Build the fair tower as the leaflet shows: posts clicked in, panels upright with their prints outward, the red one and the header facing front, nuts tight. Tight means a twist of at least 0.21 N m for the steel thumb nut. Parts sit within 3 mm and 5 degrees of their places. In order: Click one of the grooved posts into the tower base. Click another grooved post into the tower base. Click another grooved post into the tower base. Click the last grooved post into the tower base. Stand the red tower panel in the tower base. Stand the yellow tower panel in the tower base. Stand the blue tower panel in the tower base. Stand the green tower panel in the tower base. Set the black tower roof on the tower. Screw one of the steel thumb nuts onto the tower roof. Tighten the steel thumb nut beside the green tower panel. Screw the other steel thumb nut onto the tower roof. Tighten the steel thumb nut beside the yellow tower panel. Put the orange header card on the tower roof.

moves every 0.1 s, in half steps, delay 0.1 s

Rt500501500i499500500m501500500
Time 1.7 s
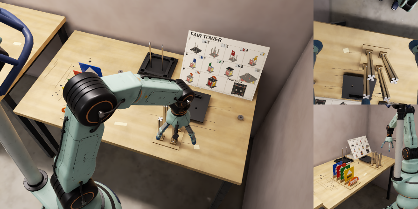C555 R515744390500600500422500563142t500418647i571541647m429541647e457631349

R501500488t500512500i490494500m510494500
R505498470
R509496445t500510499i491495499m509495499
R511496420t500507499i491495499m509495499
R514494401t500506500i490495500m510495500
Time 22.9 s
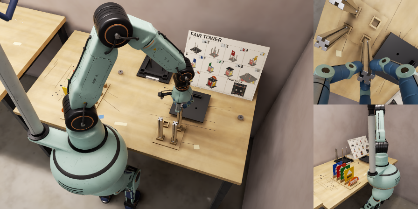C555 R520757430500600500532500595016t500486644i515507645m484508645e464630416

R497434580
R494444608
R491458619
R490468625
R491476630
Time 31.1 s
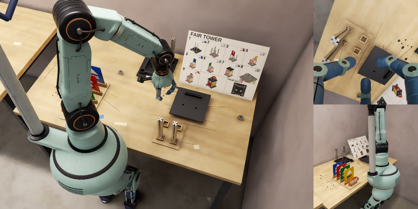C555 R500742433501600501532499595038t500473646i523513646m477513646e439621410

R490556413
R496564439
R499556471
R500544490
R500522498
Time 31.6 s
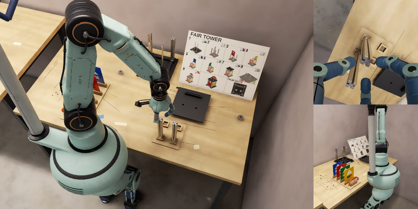C555 R498757416500600501532499595038t500473646i523513646m477513646e448623409

hold
hold
R501508502
R501518502
R501524502
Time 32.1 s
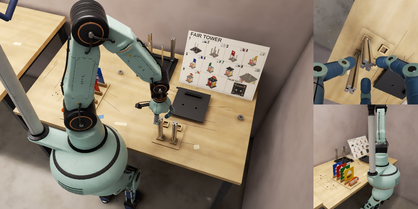C555 R498759416500600500532500595038t500473646i523513646m477513646e450623409

R500528502t500506500i495497500m504498500
R500528500500498500500t500503500i498499500m501499500
R500524500t500508497i490494496m509495496
R500514500t500505500i496498500m503498500
Rt500503501m502499501
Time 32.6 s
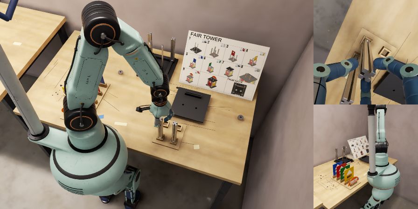C555 R498766416500600500532500595025t500479645i518510645m482510644e457626411

Rt500501502i504502502m496503503
Rt500501499i498499499m501499499
Rt500510495i487493494m512493494
Rt500502500i496498500m504498500
Rt500499500i500501500m500500501
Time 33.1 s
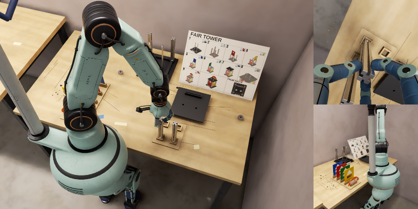C555 R498766416500600500532500595019t500484645i515509645m483509645e457626411

Rt500506498i491495496m509496496
R500498500t500514493i482490489m518490489
R500482500t500516491i479488486m521488486
R500462500
R497446503m520490488
R495436513t500513493i480490488
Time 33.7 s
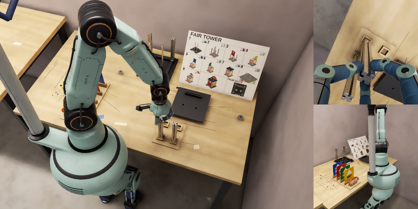C555 R498760416500600500532500595016t500486644i514508645m484508644e450623409

R489432543
R484432572
R478442598
R475456611
R473468619
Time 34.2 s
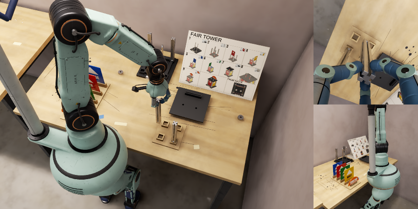C555 R493743433501600499532500595016t500486644i514508645m484508645e435620409

R472476623
R470484622
R469488626
R469494626504500501500
R469498626
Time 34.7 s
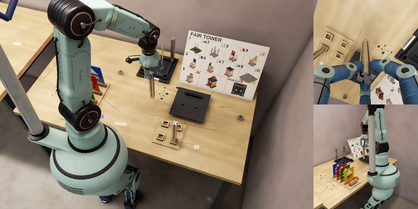C555 R486738467501600499532501595016t500486644i514508645m484508645e438622418

R467504624
R469508626
R469514624502500499500m520491489
R470522622
R468534620
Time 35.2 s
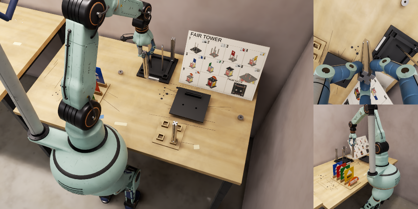C555 R478739497502600499532500595016t500486644i514508645m484508645e442629433

R470546612
R477558587
R485566560
R492556531
R497542512
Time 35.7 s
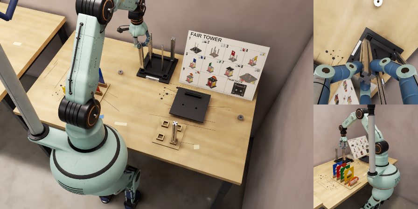C555 R471753523502600499532500595016t500486644i514508645m484508645e445644455

R500524502
Ri479491487m521492488
hold
hold
R500502498
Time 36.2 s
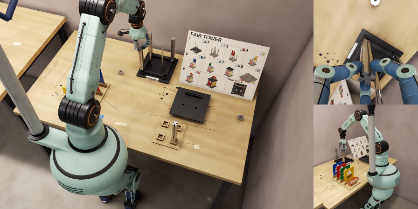C555 R471757524502600500532499595016t500487644i514508645m484509645e445645456

R500508498500498500500
R500510500
R500512500500498500500
R500512500
R500512500
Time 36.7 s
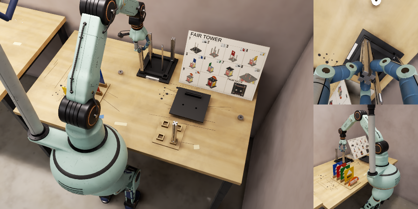C555 R471760524502600500530499595016t500487644i514508645m484509645e446646457

R500510500
R500510500
R500510500
R500510500
R500510500
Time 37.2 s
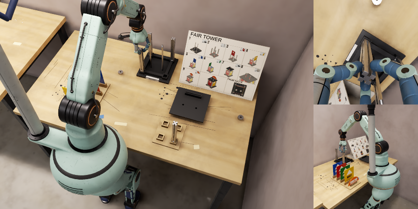C555 R471763524502600500530499595016t500487644i514508645m484509645e446647458

R500508500
hold
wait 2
R500502500t500516491i474489483m525490485
R500504500t500525483i465483470m535483472
R500508500t500526482i464482468m536483470
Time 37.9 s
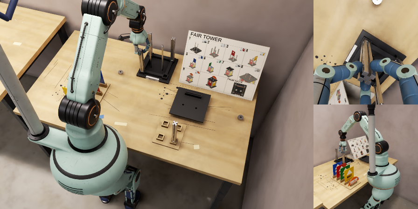C555 R471764524502600501530499595015t500487644i514508645m484509645e446648459

R498510500i464481468m536482470
R499514498
R500518498
R500522498t500524484
R500524500t500524483i466480470m535481470
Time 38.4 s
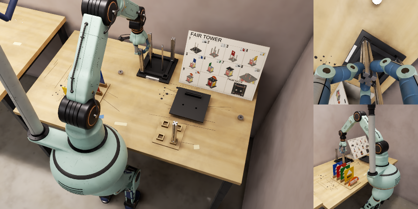C555 R471765524502600501530498595014t500489643i514508644m485508644e446648459

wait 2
Rt500521486m534484472
hold
R501516504
R501506504
R501496504t500516490i472486480m527488481
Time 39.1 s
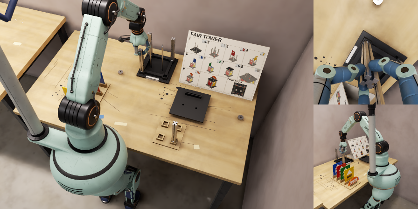C555 R471766523502600501530498595010t500491641i514506643m485504643e447648459

R501494504t500506497i490495495m510495495
Rt500499500i501501500m499500500
Rm499501500
Rt500500499
hold
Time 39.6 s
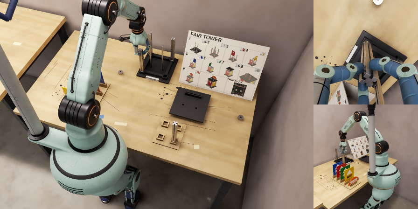C555 R471765523502600500530499595016t500488642i516506644m482505644e447648459

R500496502t500500499i501501499m500501499
R500480502t500500499m500502500
R500460498i501502499m500502499
R506440485t500501498i500501500
R512428466t500499499i502501501m499501500
R524428436t500493503i503503502m497503502
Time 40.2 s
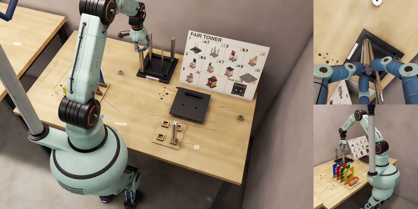C555 R472755521502600501530498595018t500488640i517508643m482507643e445641452

R535438408t500490505i504504503m496504503
R543452391t500490504i504504502m496505502
R548464382t500493503i503503502m497504502
R547474378498502501500t500495502i502502501
R547480378
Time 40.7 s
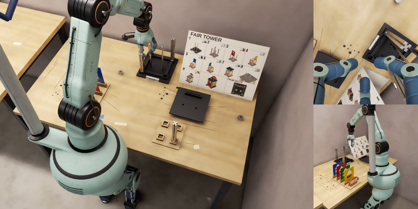C555 R482741494502600502531498595034t500475646i522512646m477512646e443628430

R547486378i501501500
R547490378m500501500
R547496378
R549500376496502501500
R549504376
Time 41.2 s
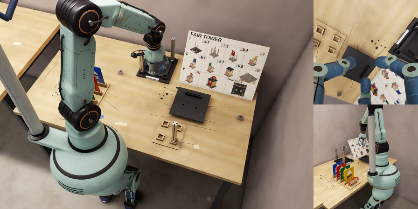C555 R495738461501600501531498595037t500474647i523513647m477513647e441622415

R547508376
R547514376
R547522378
R546534380
R544544387
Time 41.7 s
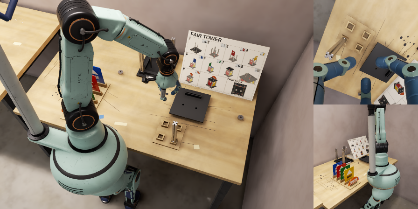C555 R507741428500600501532499595037t500474647i523513647m477514647e445622409

R535558410
R524566438
R514558468
R505544489
R500524498
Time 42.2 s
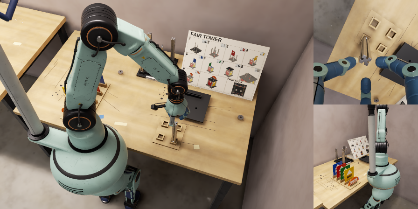C555 R514755410500600501532499595037t500474647i523513647m477514647e457626407

R500508500
hold
hold
R500508500
R502518500
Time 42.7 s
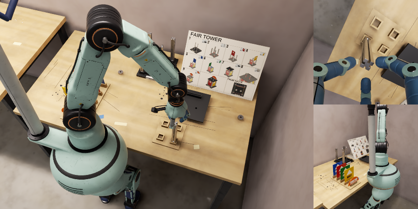C555 R514758410501600500532500595037t500474647i523513647m477514647e460627408

R502526500
R502528500t500506500i495497500m505497500
R500526500t500502499i497499499m503498499
R500522500t500508497i489494496m511494496
R500514500t500505500i496498500m504497500
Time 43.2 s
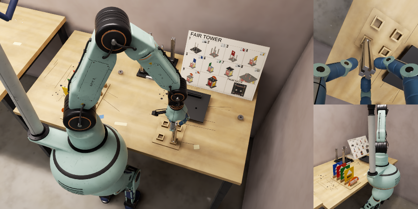C555 R514765410500600500532500595028t500478646i519511645m482511646e466630409

Rt500502501
Rt500501502i504503502m496502502
Rt500501500i498499500m502500500
Rt500508496i489494494m511494494
Rt500515492i479488488m521488488
Rt500517491i477487485m523487485
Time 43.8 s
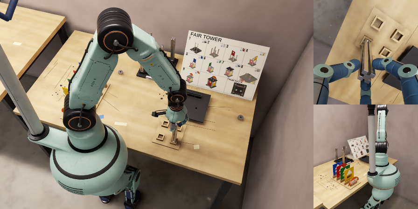C555 R514766410500600500532500595019t500484645i516508645m484508645e467630409

Ri478489487m522489487
R500496500t500514493
R500482500m522489487
R500462502
R499444506
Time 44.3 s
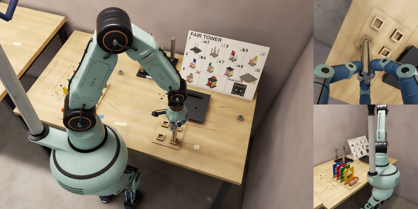C555 R514763410500600500532500595016t500485644i515507645m485507645e463628408

R496432517
R494428548
R493430581
R490442607
R489458621
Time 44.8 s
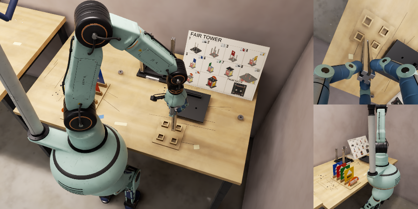C555 R513745423501600499532500595016t500485644i515507645m485507645e449623411

R487470629i478490487m523490486
R486478631
R488486633
R488492633502500499500
R488498633
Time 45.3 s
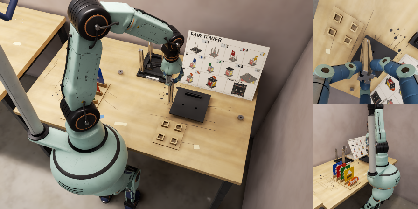C555 R510738454501600499532501595016t500486644i515507645m485507645e449625418

R485504634
R488512633
R488518631
R487530629
R487544618504500499500
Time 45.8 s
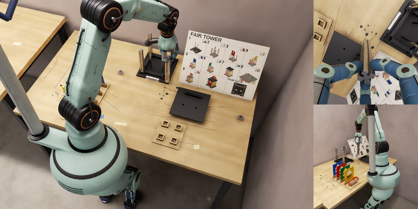C555 R506740494502600499532501595016t500486644i515508645m485508645e456636439

R491558595
R494566566i477491487m523490486
R497560536
R499544514
R501524502
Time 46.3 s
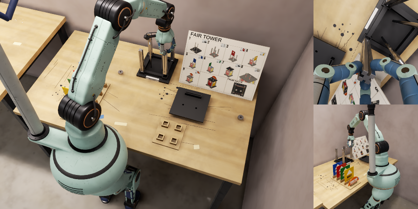C555 R504755513502600500532499595016t500486644i515508645m485508645e460648452

hold
hold
hold
R498502500
R498508500
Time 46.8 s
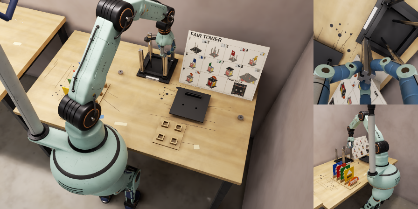C555 R504757513502600500532499595016t500486644i515508645m485508645e460648452

R498510500500502500500
R500510500
R500510500
R500512500
R500512500
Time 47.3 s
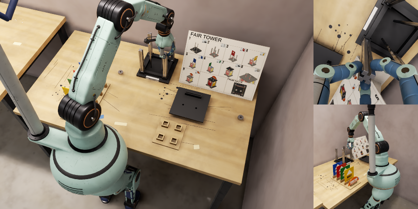C555 R504760513502600500533499594016t500486644i515508645m485508645e461649453

R500510500
R500510498i476491486m524491486
R500512498
R500512498
R500510500
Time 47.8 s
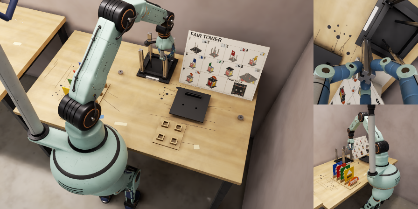C555 R504763512502600500533499594016t500486644i515508645m485508645e462650454

hold
R500500500
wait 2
R500502500t500516492i472489482m528488481
R500504500t500525484i462483469m537482468
R500506500t500526483i461482467m538481466
R500510500i461481466m539481465
R500514500
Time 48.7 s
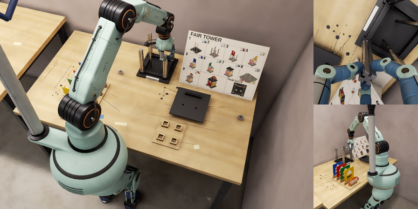C555 R504764512503600501533498594014t500488643i515509645m486508645e462651454

R500518498t500524484
R500522498t500523484
R500524500
R500526500t500525482i464479468m537479467
hold
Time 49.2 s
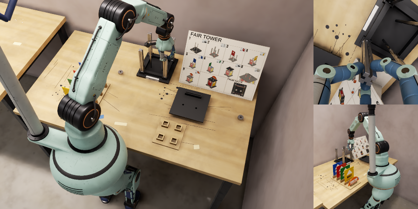C555 R504765512503600501533498594013t500490642i515508644m486507644e462651454

hold
Rt500522485m536483469
R501516504
R501506504
R501496504t500517490i471486479m529486479
R501496504t500506497i489495495m511495495
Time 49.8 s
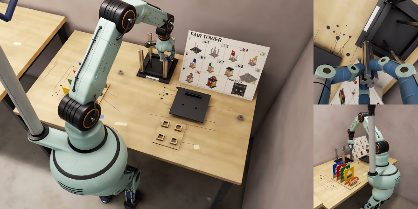C555 R504766512502600501533499594010t500491641i515505644m486505644e462651454

R501496504t500499500i501501500m499500500
Rt500498500i502501500m498501500
Rt500499499i501501499
hold
R500496500t500499499i501502500m499502500
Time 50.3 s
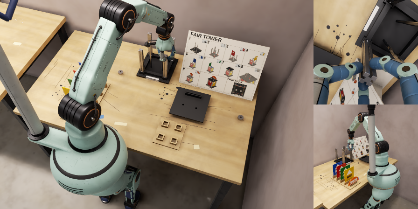C555 R504765512502600500533499594017t500486642i517505644m483505645e462651454

R498480500t500500499
R496462499m499502499
R484440496
R465428491t500494505i499503502m499505502
R430430485t500500501i489497496m511497496
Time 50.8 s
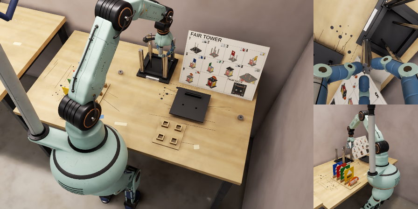C555 R501753511503600501533498594021t500485642i518508645m481508644e457644450

R398440481t500513494i475488485m525488486
R382456477t500501500i496499499m503499499
R375470473t500507497i491495495m508496496
R373482473497500503500t500490505i511508507m489507507
R370488474
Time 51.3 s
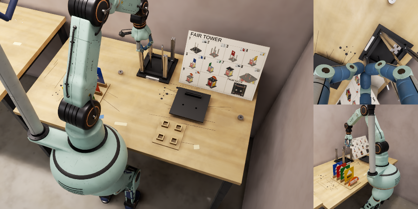C555 R473742506503600501533498594001t500490642i506503640m493504640e443632440

R368494474499500504500
R373500473i505503502m496503502
R373504473499500504500t500499501
R370510474
R370518474
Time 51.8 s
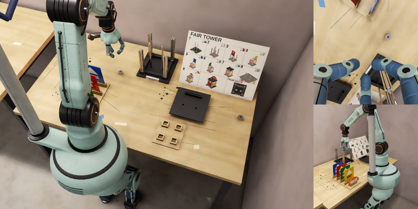C555 R434742498502600500533499594023t500480647i517510646m483510646e428625429

R372524475499500504500
R374536475
R382548477
R406562481
R437568487
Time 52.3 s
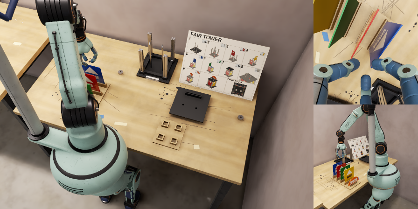C555 R405750492502600500533499594023t500480647i517510646m483510646e421626431

R468560494
R488546497
R498524500
hold
hold
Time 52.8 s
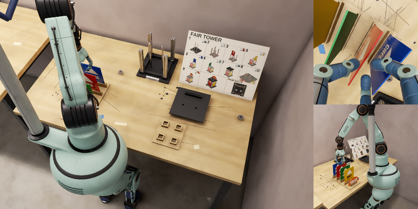C555 R399762490501600500533500594023t500480647i517510646m483510646e416630440

R502508499500498502500
R502520499
R500532498
R500538498
R500532498
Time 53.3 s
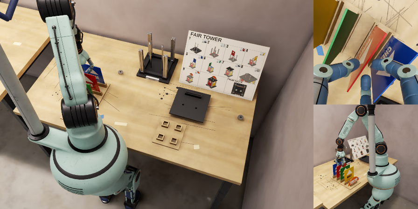C555 R399767490500600499532501595023t500480647i517510646m483510646e415632443

R500520498t500505500i496498500m504498500
R499518498
R499520498t500505500i496498500m504498500
R498514500t500505500i496497500m504497500
Rt500505500i496497500m504497500
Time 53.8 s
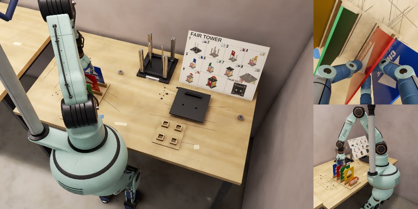C555 R399773489500600499532501595014t500485647i513508646m487508646e414635448

R500500500t500505500i496497500m504497500
Rt500505500i496498500m504498500
Rt500500499i496497500m501500500
Rt500500499i495497499
Ri495496499
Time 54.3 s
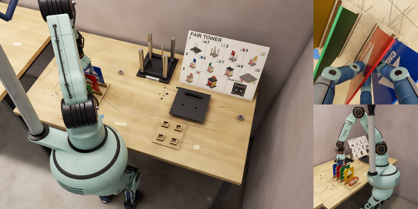C555 R399773490500600500532500595006t500488647i508505647m490506647e414636448

Rt500509497i491494495m509494495
Rt500522488i477486481m524485482
Rt500532477i466479464m535479466
R500496500t500533474i464478459m535479462
R500482500i465478461m535479463
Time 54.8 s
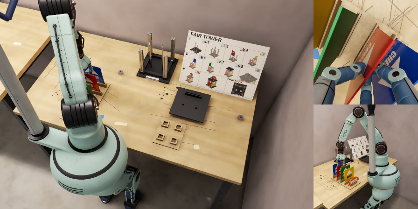C555 R399773490500600500532500595000t500492646i505504646m495504645e414635448

R500464500
R502448499t500531476
R504434499
R515416499
R531402501
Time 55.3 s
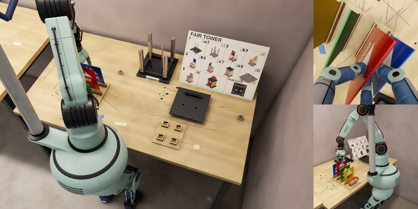C555 R400760489500600500532500595000t500492646i504504646m495505645e416630440

R551396502
R566396506
R580402509
R591410514
R600422520
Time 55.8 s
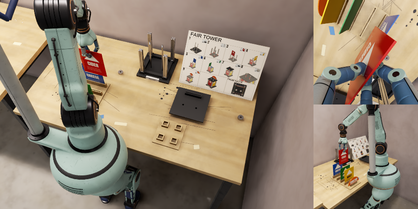C555 R417733491499600500532500595000t500492646i504504646m495505645e424622420

R604430528496500499500
R606440536
R609450543497500497500
R613460551
R616468555
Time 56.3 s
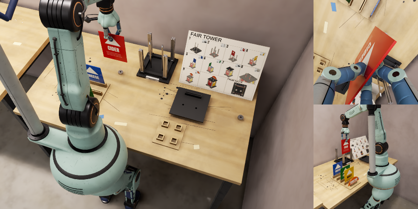C555 R448714501499600498532503595000t500492646i504504646m495505645e431623423

R613480559498500500500
R615490559
R616504555
R610518548
R590538537
